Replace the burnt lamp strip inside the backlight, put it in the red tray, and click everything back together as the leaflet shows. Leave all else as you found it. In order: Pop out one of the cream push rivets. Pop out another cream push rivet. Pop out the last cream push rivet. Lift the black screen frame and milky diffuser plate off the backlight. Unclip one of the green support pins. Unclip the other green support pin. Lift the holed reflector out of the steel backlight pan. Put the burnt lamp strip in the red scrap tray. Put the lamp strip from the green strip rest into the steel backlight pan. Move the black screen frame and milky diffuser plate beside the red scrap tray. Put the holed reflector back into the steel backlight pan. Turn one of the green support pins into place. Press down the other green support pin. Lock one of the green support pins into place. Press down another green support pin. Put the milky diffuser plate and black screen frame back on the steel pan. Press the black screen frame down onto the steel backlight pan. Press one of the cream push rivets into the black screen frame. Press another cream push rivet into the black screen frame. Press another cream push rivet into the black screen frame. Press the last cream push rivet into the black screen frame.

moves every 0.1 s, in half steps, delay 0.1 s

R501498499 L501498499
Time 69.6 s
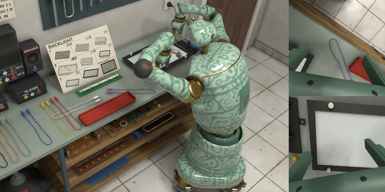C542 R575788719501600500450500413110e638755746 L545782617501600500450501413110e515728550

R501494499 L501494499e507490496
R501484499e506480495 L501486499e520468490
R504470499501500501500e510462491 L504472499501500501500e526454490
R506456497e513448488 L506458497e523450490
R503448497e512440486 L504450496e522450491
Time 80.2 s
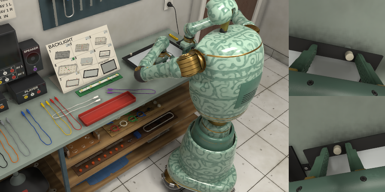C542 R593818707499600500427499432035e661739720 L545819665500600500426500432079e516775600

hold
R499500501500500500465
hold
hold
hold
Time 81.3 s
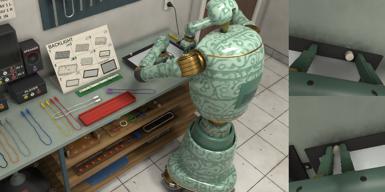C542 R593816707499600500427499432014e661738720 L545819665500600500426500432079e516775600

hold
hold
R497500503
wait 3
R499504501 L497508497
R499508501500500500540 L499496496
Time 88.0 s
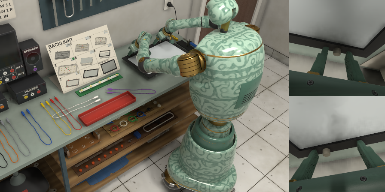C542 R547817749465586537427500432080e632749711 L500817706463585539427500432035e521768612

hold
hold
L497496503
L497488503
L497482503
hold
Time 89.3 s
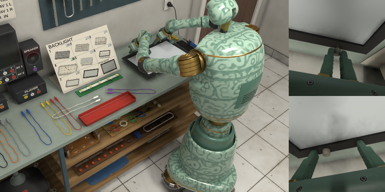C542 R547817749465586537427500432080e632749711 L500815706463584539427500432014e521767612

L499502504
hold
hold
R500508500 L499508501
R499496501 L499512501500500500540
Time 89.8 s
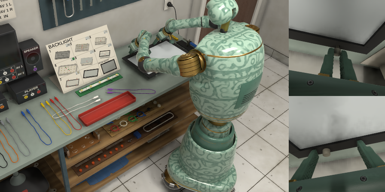C542 R547817749465586537427500432080e632749711 L500815706463584539427500432014e521767613

R499492501 L500510500500500500540
L501502499500500500540
L501500499500500500534
hold
hold
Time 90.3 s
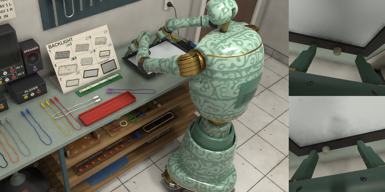C542 R546816749466587536427500432080e632748711 L499817707463585539427500432080e521768613

R504500501500500500460 L504500501
R516500516500500500460 L520502511
R527500530500500500460 L532506521
R520500523500500500490 L527510518
R508500509500500500500 L510514507
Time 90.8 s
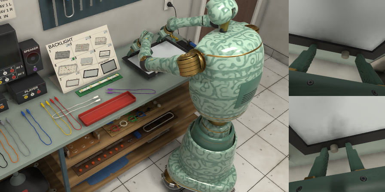C542 R550816753466587536427500432035e635748712 L504818710464585539427500432080e524768615

L500518500
L500524497
R500502503500500500465
hold
hold
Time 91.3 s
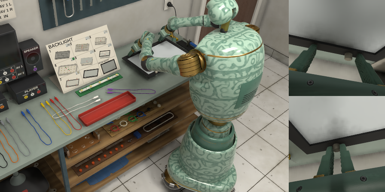C542 R550816753466587536427500431014e635748712 L504818710463584540427500432080e525768616

hold
hold
R499494501
R499486501
R499488501
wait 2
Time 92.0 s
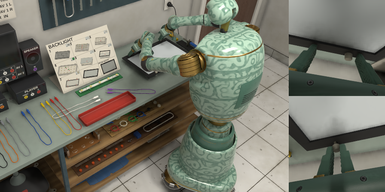C542 R550814753466587536427500432014e636747713 L504818710463584540427500432080e525768616

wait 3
R497502503
hold
R497504503
hold
hold
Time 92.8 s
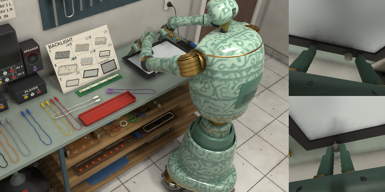C542 R550814754466587536427500432014e635747713 L504818710463584540427500432080e525768616

R499508501 L499510496
R500512503500500500521 L499498496
R500510503 L499496499
R500506500 L499496499
hold
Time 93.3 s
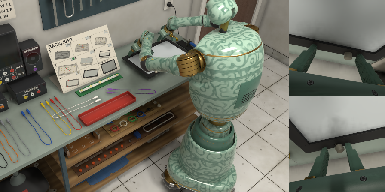C542 R550816754466587536427500432035e635748713 L504818710464585539427500432080e525768616

R506494497e500490506 L500492494499502499530
R521476490493500493500 L499470484503504492500
R541460485484500487500 L496448470506504483500e456492462
R562470475479500482500 L493452456507506473500e449496446
R578494468473500476465 L492468446507508467500
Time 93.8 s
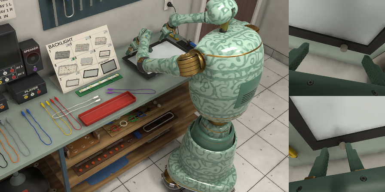C542 R556811752471591530427500432035e638744715 L503810706472586542426508434110e520767612

R586512465469500472500 L490482442510510465500
R586512465469500472500 L490480445510510465500
R588508463469500472500 L492480443510510465500
R582508466472498474500 L495480443511512463500
R552504479482498482500 L499488448510512462500
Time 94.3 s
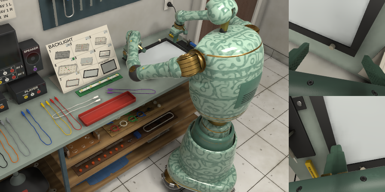C542 R578813743494600505427499432000e647741718 L501805692503586551427537442110e509769594

R521502490492500491500 L503496455509510463500
L507502462510510465500
L511504463510510465500
L514506466510510465500
L516508470510510465500
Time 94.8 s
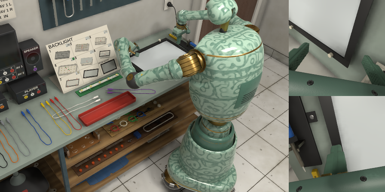C542 R582813741500600500427500432000e649741718 L502804681534574558439564453110e507772582

L517512472510510465500
L518512470510510465500
L518512470510510465500
L516510473509510466500
L510506484506506480500
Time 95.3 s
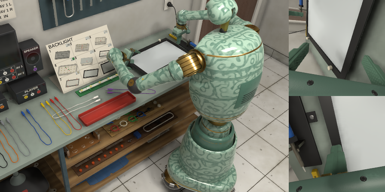C542 R582813741500600500427500432000e649741718 L507807673560553560460585465110e509777577

L506502494501502493500
hold
L501500499500500500500
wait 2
L500498500
R501498499
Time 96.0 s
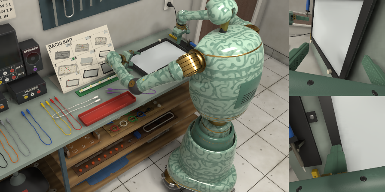C542 R582813741500600500427500432000e649741718 L508807672564548560465588467110e510778577

R503498497
hold
hold
hold
R501514499 L516508513
R501526499 L530516527
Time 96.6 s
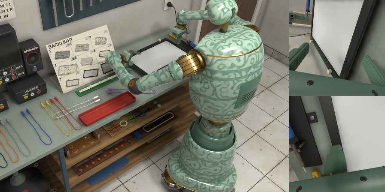C542 R583813741500600500427500432000e650741718 L507807672564548560465588467110e510778577

R501528499 L538520535
R500520500 L534516531
R501518499 L521510518
R501516499 L508502506503500497500
R501518499 L497490497510500490500
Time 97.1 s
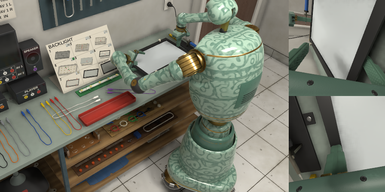C542 R583818741500600500427500432000e649744718 L515811679564548560465588467110e513780583

L490480493517500480500
L489476491523500475500
L489476491524500473500
L489474491524500476500
L489474491523500477470
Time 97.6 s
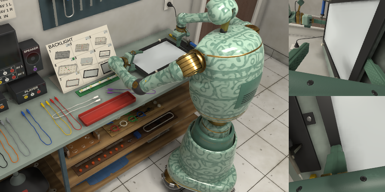C542 R583819741500600500427500432000e648744717 L513807677570527566481596482110e515783582

L493482496513500484500
L497492500504500493460
L501496501500500500470
L504498504
L517500517
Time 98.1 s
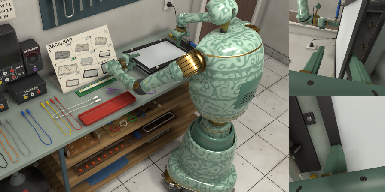C542 R583819741499600500427499432000e649744717 L512803676572512568492599492050e516783583

L531502531
L539502540
L541502538501500499475
L528500526
L510498510500500500475
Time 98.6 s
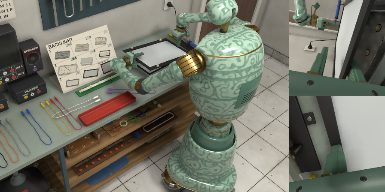C542 R583819741500600500427500432000e649744717 L519804682572512568491599492025e519785586

R500516497 L500498503500500500500
L500492503
hold
R500510497
R500480497 L500490500
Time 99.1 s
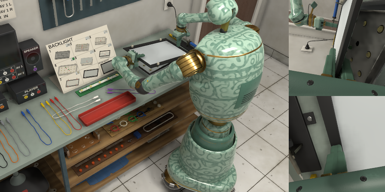C542 R583819741500600500427500432000e649744717 L520804684572516568489599488007e519785586

R500442497e507462507 L500488500
R500412497 L501484499510500490500
R500406497 L503484497509500492500
R501408499 L501482499507500493500
R500408500 L500482497507500493500
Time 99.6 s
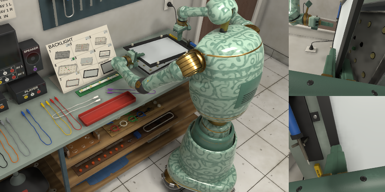C542 R583804741500600500427500432000e651736719 L520801684573511568492599493007e519785587

R501408499 L499482496509500492500
R501414499 L500482497509500492500
R501446499 L501482499507500490500
R501480499 L500482497506500492500
L500482497507498493500
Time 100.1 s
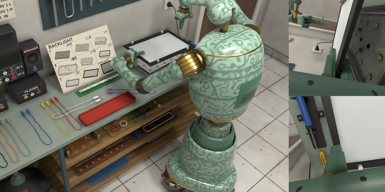C542 R583783741500600500427500432000e652725719 L520797684573504568497600497007e520785587

L499482499507500493500
L500488497507500493500
L501492499
hold
hold
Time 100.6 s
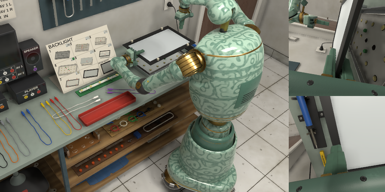C542 R583783741500600500427500432000e652725719 L519795683573500569500600500007e520785586

hold
hold
R489498489500484500530 L504496456503492497500
R479498479500468500500 L507498411503482497500
R473498470500460500500 L509498384504480496500
